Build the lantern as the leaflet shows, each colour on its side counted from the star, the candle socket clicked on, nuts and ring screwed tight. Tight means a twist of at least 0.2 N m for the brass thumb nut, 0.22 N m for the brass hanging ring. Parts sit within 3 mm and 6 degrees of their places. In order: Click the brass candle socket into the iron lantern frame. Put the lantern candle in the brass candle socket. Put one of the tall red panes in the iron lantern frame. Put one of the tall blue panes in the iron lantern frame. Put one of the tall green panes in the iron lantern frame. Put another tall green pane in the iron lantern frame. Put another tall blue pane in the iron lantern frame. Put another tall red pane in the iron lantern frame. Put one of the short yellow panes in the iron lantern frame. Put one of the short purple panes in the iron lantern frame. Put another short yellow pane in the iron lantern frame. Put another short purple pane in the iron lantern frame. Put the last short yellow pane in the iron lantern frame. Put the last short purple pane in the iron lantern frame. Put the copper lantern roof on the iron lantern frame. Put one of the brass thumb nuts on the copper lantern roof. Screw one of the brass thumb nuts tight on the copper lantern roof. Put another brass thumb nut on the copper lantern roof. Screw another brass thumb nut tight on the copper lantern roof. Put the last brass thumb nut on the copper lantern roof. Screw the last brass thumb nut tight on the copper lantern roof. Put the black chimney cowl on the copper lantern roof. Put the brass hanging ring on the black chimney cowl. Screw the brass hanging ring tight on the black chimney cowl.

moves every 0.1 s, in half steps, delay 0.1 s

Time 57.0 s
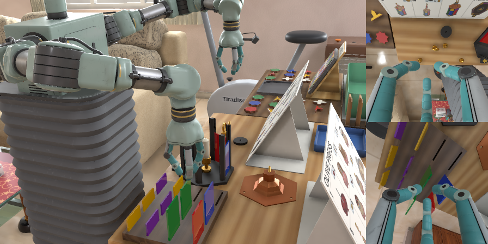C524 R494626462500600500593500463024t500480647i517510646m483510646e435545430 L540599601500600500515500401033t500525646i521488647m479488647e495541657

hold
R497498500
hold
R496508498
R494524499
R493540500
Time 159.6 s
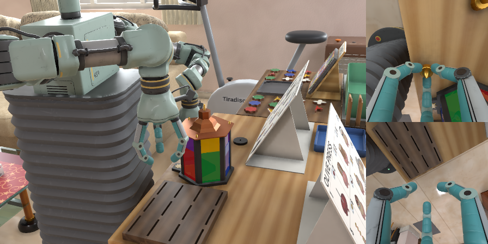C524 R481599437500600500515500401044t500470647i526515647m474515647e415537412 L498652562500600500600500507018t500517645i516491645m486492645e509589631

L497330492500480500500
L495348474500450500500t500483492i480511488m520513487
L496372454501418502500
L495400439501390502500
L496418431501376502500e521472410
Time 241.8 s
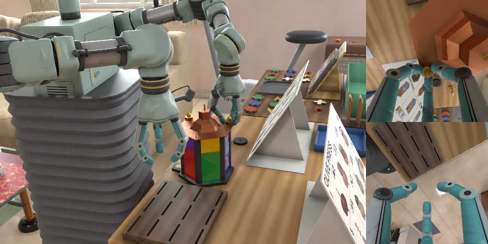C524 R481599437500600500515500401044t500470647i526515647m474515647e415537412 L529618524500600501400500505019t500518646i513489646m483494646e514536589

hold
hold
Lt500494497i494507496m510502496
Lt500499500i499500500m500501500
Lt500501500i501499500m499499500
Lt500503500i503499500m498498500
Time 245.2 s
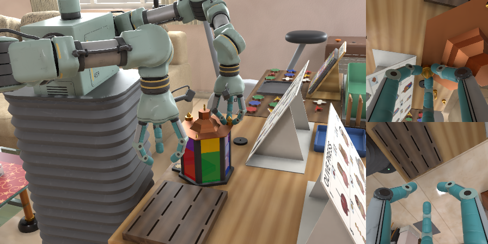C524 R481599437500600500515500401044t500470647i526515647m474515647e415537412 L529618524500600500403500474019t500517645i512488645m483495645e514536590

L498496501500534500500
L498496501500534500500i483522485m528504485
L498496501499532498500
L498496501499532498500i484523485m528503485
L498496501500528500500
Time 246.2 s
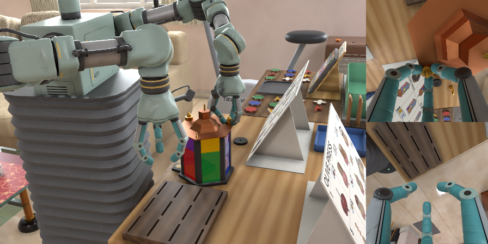C524 R481599437500600500515500401044t500470647i526515647m474515647e415537412 L529618524500600500400500506018t500518645i513490645m484494645e514536589

Lt499486493i486515490m522505489
L497498502t500495497i495505497m507502497
Lt500500499i500499500m499501500
Lt500501500i501498500m498500500
Lt500503500i503498500m497499500
Lt500504500i504498500m497498500
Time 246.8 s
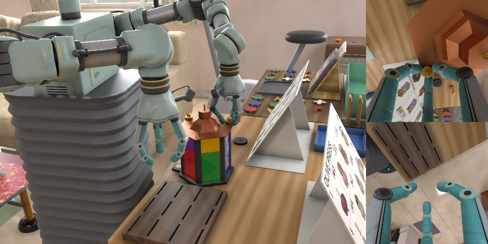C524 R481599437500600500515500401044t500470647i526515647m474515647e415537412 L529618524500600500400500506024t500520646i515488645m481493646e514536589

L498492504
L500468503i503499500m498497500
L498442507500496500500t500503501i504499501m497496501
L496424532500476500500i505500501
L493426565500450500500m498497501
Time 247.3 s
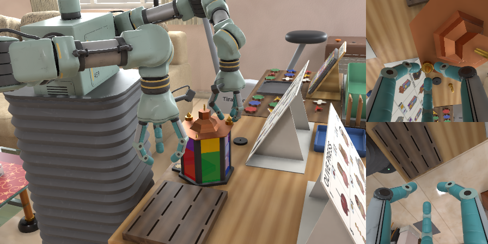C524 R481599437500600500515500401044t500470647i526515647m474515647e415537412 L529610526500600500400500500035t500526646i521487646m477489647e513532591

L490460604500414500500t500502500m499498500
L488504635500388500500t500501500
L486540654500372500500
L486558659500364500500
L484568658500362500500
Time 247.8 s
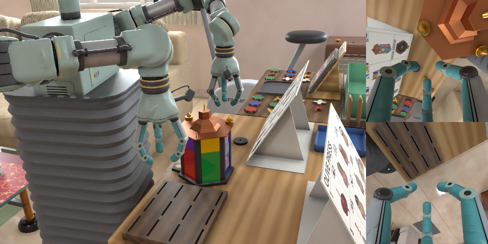C524 R481599438500600500515500401044t500470647i526515647m474515647e415537412 L527613553500600500429500430037t500527646i523487646m476487647e513530615

L483572656500360500500
L483574656500360500500
L483576656500360500500
L485576655500360500500
L485576655500362500500
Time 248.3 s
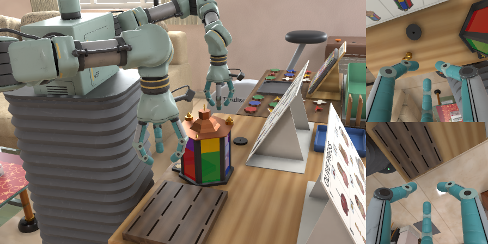C524 R481599437500600500515500401044t500470647i526515647m474515647e415537412 L525626580500600500506500400037t500527646i523487646m476487647e508541644

L485576655500362500500e435564625
L485576652500362500500e430558614
L485572642500370500500e427556600
L486564629502382499500
L489550603502408499500
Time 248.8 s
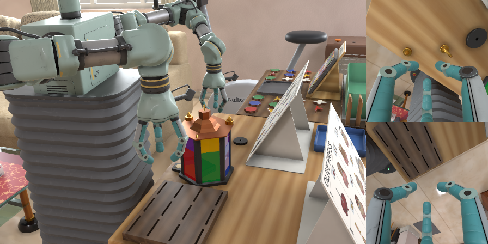C524 R481599438500600500515500401044t500470647i526515647m474515647e415537412 L522643612500600500587500450037t500527646i523487646m476487647e494553667

L491534576502432499500
L495518544500460500500
L497508522
hold
hold
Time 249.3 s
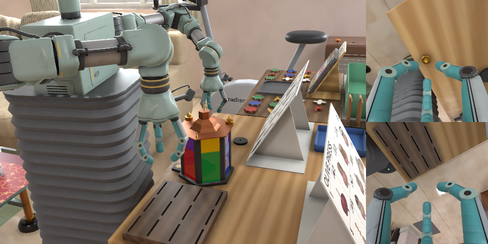C524 R481599438500600500515500401044t500470647i526515647m474515647e415537412 L521646619500600500596500472037t500527646i523487646m476487647e488557673

hold
L497520500
L497544500
L494564499
L494568499
L496560501
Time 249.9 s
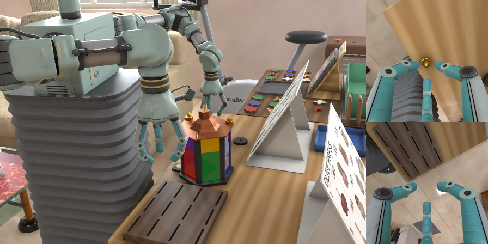C524 R481599438500600500515500401044t500470647i526515647m474515647e415537412 L521655619500600500596500472037t500527646i523487646m476487647e489561672

L497548500
L497528500
hold
hold
L497504502t500496500i497502500m503501500
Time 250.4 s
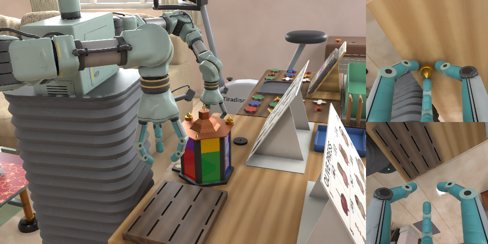C524 R481599437500600500515500401044t500470647i526515647m474515647e415537412 L521660619500600500596500472037t500527646i523487646m477487646e491564670

Li492505500m508504500
Lt500495500
Lt500496500i496502500m504502500
Lt500496500i497502500m503502500
Lt500495500
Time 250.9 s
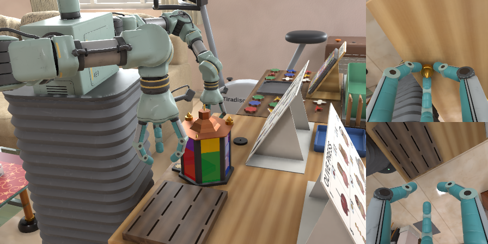C524 R481599437500600500515500401044t500470647i526515647m474515647e415537412 L521660619500600500596500472025t500522646i517490646m483490646e490564671

Lt500496499i494503498m505503498
Lt500489494i484509491m516509491
Lt500482490i476514484m524514484
Lt500484491i479512486m522512486
Lt500482491i477514485m524513485
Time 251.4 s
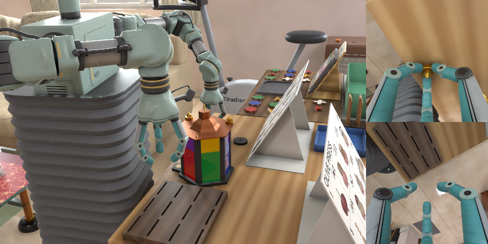C524 R481599437500600500515500401044t500470647i526515647m474515647e415537412 L521661619500600500596499472019t500518645i515491645m485492645e490564671

Lt500481490i475515483m526514483
Lt500480489i474515482m526515482
hold
hold
L496478495501496502500
L494452482501490502500
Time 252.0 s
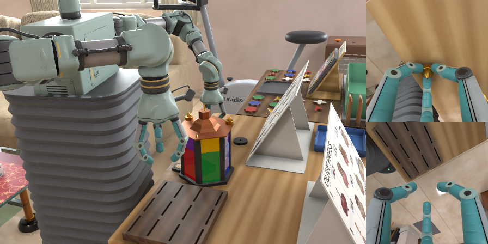C524 R481599437500600500515500401044t500470647i526515647m474515647e415537412 L521661619500600500596500472018t500518645i514491645m485492645e490564671

L491424447500474500500e520466483
L485408412500458500500
L478400382500444500500
L476398366500436500500
L475396362500434500500i475516482m527514482
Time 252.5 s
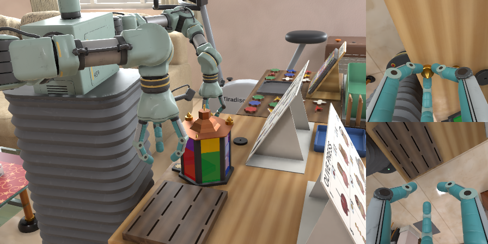C524 R481599438500600500515500401044t500470647i526515647m474515647e415537412 L518644602500600500600500500018t500518645i514491645m485492645e497558664

L475396362500432500500
L474396363501432502500
L474396363500432500500e562456382
L475396362500432500500
L475396362500432500500
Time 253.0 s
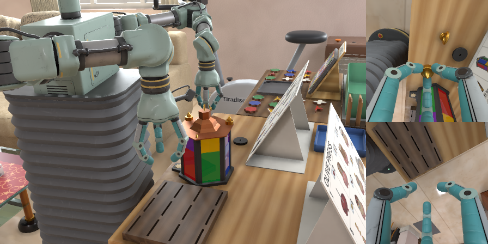C524 R481599437500600500515500401044t500470647i526515647m474515647e415537412 L514624575501600500590499544018t500518645i515492645m485492645e510550643

L474396360498430501500
L474396360498432501500
L474396363498432501500
L475396362500432500500
L473406359500430500500
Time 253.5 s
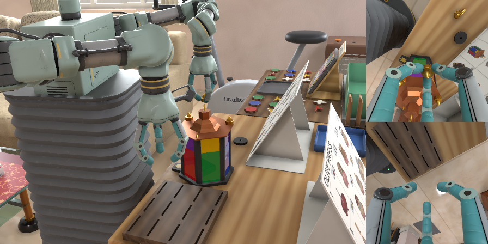C524 R481599437500600500515500401044t500470647i526515647m474515647e415538412 L510606549500600500563500577018t500518645i515492645m485492645e516541616

L473420351499430498500
L471452345499430498500
L470484341497432500500
L472520347497434500500
L475546362497440500500
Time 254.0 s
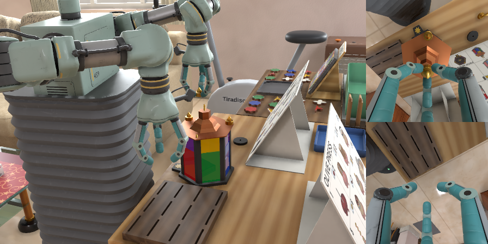C524 R481599437500600500515500401044t500470647i526515647m474515647e415537412 L504595516500600501516499599018t500518645i515492645m485492645e513538585

L482560401499456498500
L489562444499474498500
L495544479
L498524497
hold
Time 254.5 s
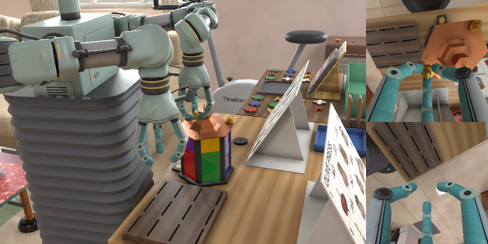C524 R481599437500600500515500401044t500470647i526515647m474515647e415537412 L502605503500600501496499600018t500518645i515492645m485492645e511546572

hold
hold
hold
L498516504
L498534504t500481490i476515484m525513484
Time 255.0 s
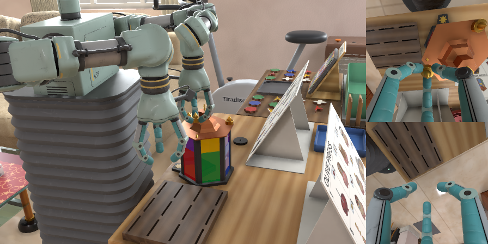C524 R481599437500600500515500401044t500470647i526515647m474515647e415537412 L502606502500600500496500600018t500518645i515492645m485492645e511546572

L498548504t500483491i478514485m524512485
L500548503t500484492i479513487m522511487
L498540501t500485492i480512487m521511487
L498532501t500485493i480512488m520511488
L498526504t500486493i481511488m519510488
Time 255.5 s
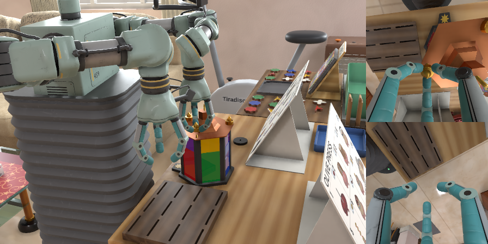C524 R481599437500600500515500401044t500470647i526515647m474515647e415537412 L502615502500600500497500600018t500518645i515492645m485491645e512552572

L498522504m519510489
L498514504i482511489
hold
hold
L498502501500550500500t500487494m518510490
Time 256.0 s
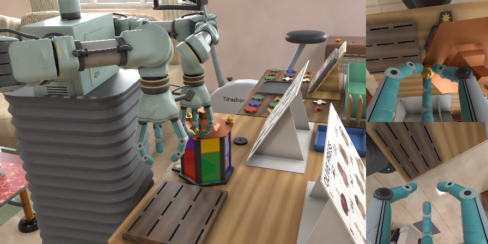C524 R481599437500600500515500401044t500470647i526515647m474515647e415537412 L502618503500600500496500600018t500518645i515492645m485491645e512554572

L498502501500600500500
L498502501500642500500m518509490
L500502503500658500500i483510490
L500502503500664500500
L501502502501666502500
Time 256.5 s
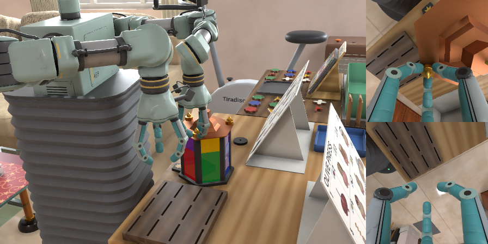C524 R481599437500600500515500401044t500470647i526515647m474515647e415537412 L502618502500600500563500577019t500519646i515492645m485492645e511549572

L501502502500666500500i484510491m517507491
L501502502500666500500
L500502500500666500500
L500502500500666500500t500488494i483511490m517509491
L500502500500666500500
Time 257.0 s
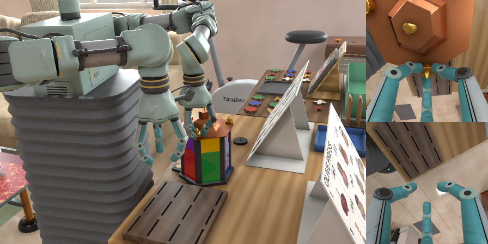C524 R481599437500600500515500401044t500470647i526515647m474515647e415537412 L502618503500600500594500466019t500518645i516492645m486491645e510544571

L500502500500666500500m516509491
L498502501500666500500
L498502501500666500500m517510490
L498502501500666500500
L498502501500666500500i482512489
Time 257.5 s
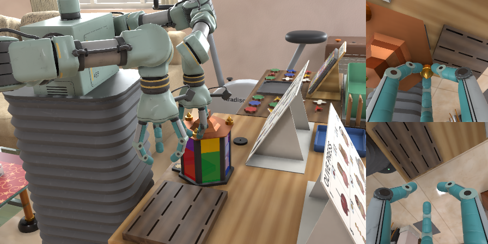C524 R481599437500600500515500401044t500470647i526515647m474515647e415537412 L502618503500600500521500402019t500518645i515491645m485491645e509540570

L500502500500666500500
L498502501500666500500
L497502500501666502500
L497502500501666502500t500488494m519510489
L497502500501666502500
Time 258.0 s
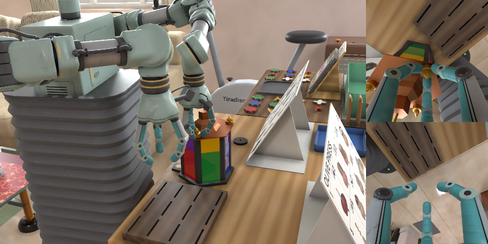C524 R481599437500600500515500401044t500470647i526515647m474515647e415537412 L502618503500600500421501438019t500518645i515491645m485492645e508537569

L498502501498666501500
L498502501498666501500
L498502501500658500500t500490495i487509492m516507492
L497498502500616500500t500496499i495503498m505502498
L497494502500560500500t500501500i500499500m499499500
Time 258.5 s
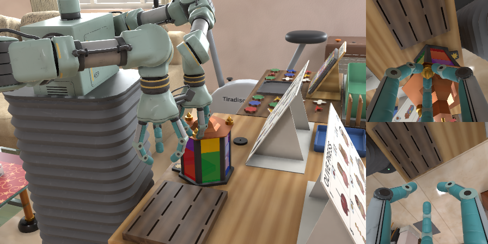C524 R481599437500600500515500401044t500470647i526515647m474515647e415537412 L502618502500600500413500549019t500519645i515492645m484492645e507535569

L497484502500478500500t500502500i502499500m498499500
L497476502500412500500
L498476501500366500500
L497482502500346500500
L498490504500338500500i502499500m499499500
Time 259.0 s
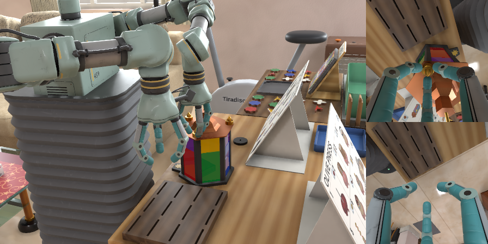C524 R481599437500600500515500401044t500470647i526515647m474515647e415537412 L502615502500600500401500512024t500521645i516491645m482491645e507534569

L498496504500336500500t500501501i503498501m498498501e506516501
L500498503499336498500t500502501
L498498501499336498500
L500498503499334498500i502499501
L498498504500334500500
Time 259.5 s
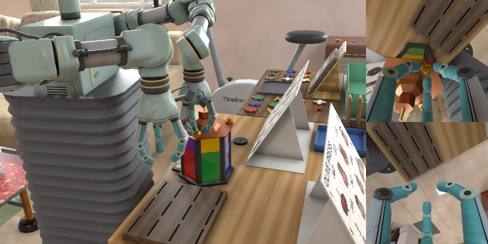C524 R481599437500600500515500401044t500470647i526515647m474515647e415537412 L502615502500600500445500416028t500523646i519489646m481489646e508536570

L498496504500334500500m499499500
L497496502500336500500
L498498501499336498500
L498498501499336498500
L498498504500336500500
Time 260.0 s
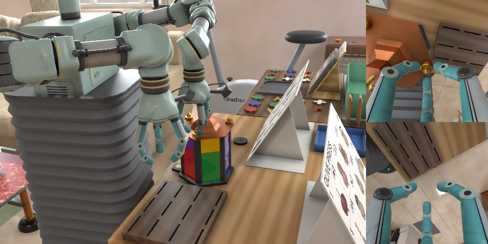C524 R481599437500600500515500401044t500470647i526515647m474515647e415537412 L502615502500600500552500415030t500523646i520488647m480488646e509538571

L498496504500336500500e506526498
L497498502500336500500
L497498502500336500500
L497498502500336500500
L500498503500336500500
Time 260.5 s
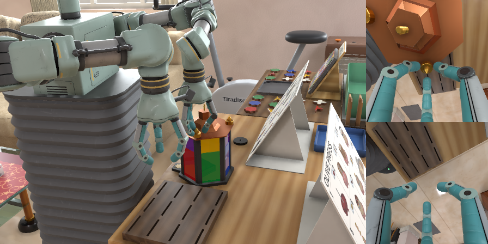C524 R481599437500600500515500401044t500470647i526515647m474515647e415537412 L502614502500600500600500510030t500523646i520488647m480488646e510542571

L500502503500334500500
L500506503500334500500
L497512502500334500500
L498516504500344500500t500497500i497502500m503502500
L497512502500386500500t500496500i496502500m504502500
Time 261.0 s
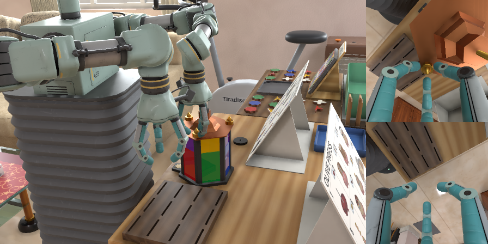C524 R481599437500600500515500401044t500470647i526515647m474515647e415537412 L502616502500600500524500597029t500522646i520489647m480489646e511548572

L498508504500434500500i496502500
Lt500498499i497502498m502501499
L498498501t500493496i490506494m509505495
Lt500488494i485508491m514508491
L498496501499508498500t500486493i483510490m517510490
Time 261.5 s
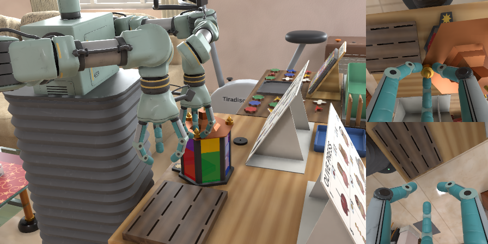C524 R481599437500600500515500401044t500470647i526515647m474515647e415537412 L502618503499600500495500600020t500519645i516491645m484491645e512551572

L498496501499550498500t500482491i479512487m520512487
L498496501499598498500t500481490i477513485m522513486
L498496501500638500500t500481490
L500496503500656500500i479513486
L501496502500664500500m523511486
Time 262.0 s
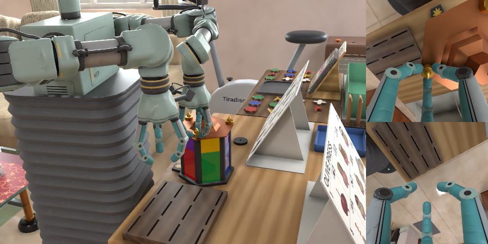C524 R481599437500600500515500401044t500470647i526515647m474515647e415537412 L502618502500600500544500590018t500519646i513492644m484493644e511547571

L501496502498666501500t500481490i481512487m522509487
L501496502498666501500
L500496500500664500500t500483491i481513488m520510488
L498496501500664500500
L498496501500664500500
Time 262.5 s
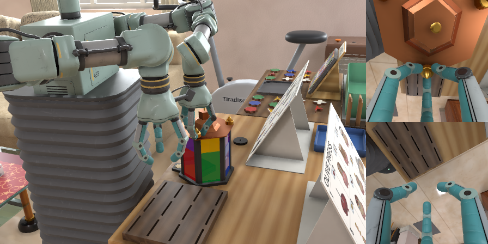C524 R481599437500600500515500401044t500470647i526515647m474515647e415537412 L502618503500600500600500500018t500518645i515491645m485491644e510542571

L498496501498666501500
L498496501498666501500
L498496501498666501500
L498496501500664500500
L497496500500664500500
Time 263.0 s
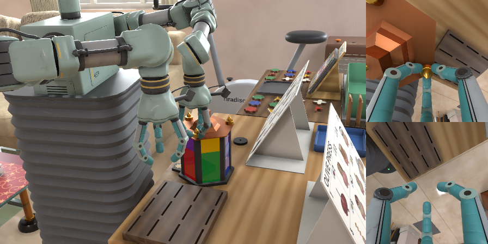C524 R481599437500600500515500401044t500470647i526515647m474515647e415537412 L502618503500600500543500410018t500518645i515491645m485491645e509539570

L497496500500664500500
L498496501498666501500
L498496501498666501500t500485492i481514487
L498496501498666501500
L498496501500664500500
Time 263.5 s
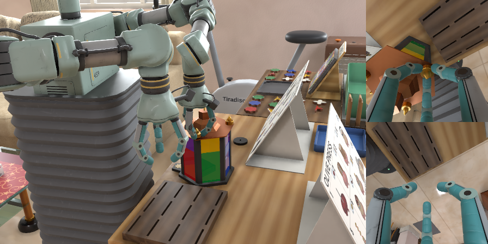C524 R481599437500600500515500401044t500470647i526515647m474515647e415537412 L502618503500600500429500430018t500518645i514491645m485491645e508536569

L497496500500664500500
L497496500500664500500
L498496501500664500500
L498496501500658500500
L497496502500616500500
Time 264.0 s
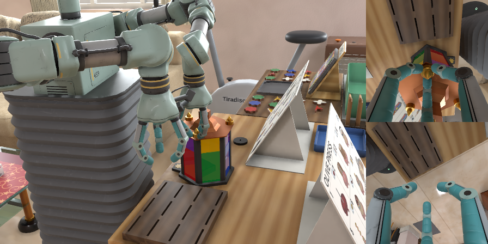C524 R481599437500600500515500401044t500470647i526515647m474515647e415537412 L502618502500600500406500533018t500518645i514491645m484492645e507535569

hold
hold
L497496502500508500500
Lt500483492i482514488m521510487
hold
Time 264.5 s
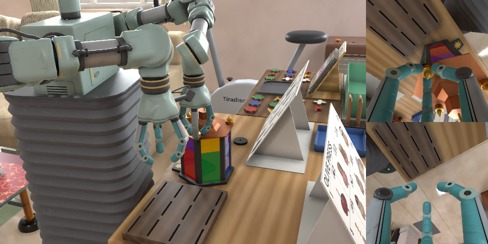C524 R481599437500600500515500401044t500470647i526515647m474515647e415537412 L502618502500600500419500559018t500518645i514491645m484492645e507534569

hold
Lt500491496i491507494m511505494
Lt500500499i499500500m500501500
Lt500502500i501499500m499500500
Lm499500500
L500490503500474500500
